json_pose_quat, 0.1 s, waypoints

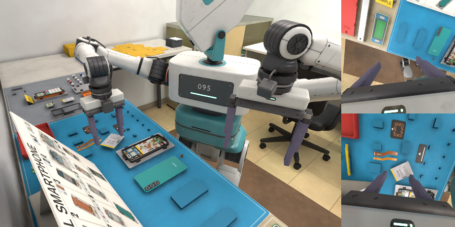R 384 -265 45, 1 -1 -100, -89 45 -1, 80. L 393 213 171, 0 0 -100, 0 -100 0, 128. Base. Camera 840 198 514, -77 -37 -52, -43 90 0
{"right": {"position": [0.384, -0.265, 0.045], "rotation": [0.001, -0.523, 0.852, -0.004], "gripper": 0.080}, "left": {"position": [0.393, 0.213, 0.171], "rotation": [0.000, 1.000, 0.001, 0.001], "gripper": 0.128}, "base": [0.000, 0.000, 0.000]}

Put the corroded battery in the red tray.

{"right": {"position": [0.345, -0.147, 0.042], "rotation": [-0.002, -0.527, 0.850, 0.002]}}
